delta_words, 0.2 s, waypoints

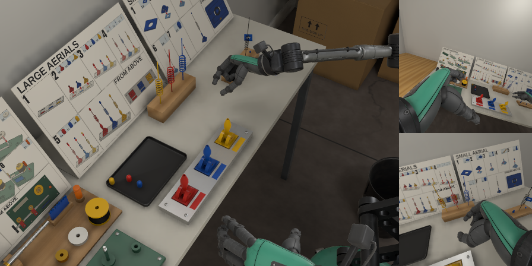R 55 945 991, -64 70 -31, -44 0 90, 18, tips 15 23 124, 15 70 126, 7 42 72, -10 40 65, -21 39 59. L 99 709 403, -5 57 82, 98 17 -6, 96, tips 15 12 123, 21 -106 124, 4 -106 125, -13 -107 122, -28 -104 102. Base. Camera 1081, 0 76 65, 100 0 0

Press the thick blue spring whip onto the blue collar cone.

R left 26 up 9 away 46 cw 10 open 1t500500500i500499500m500501501r500500501l500500501 L right 0 B500500500
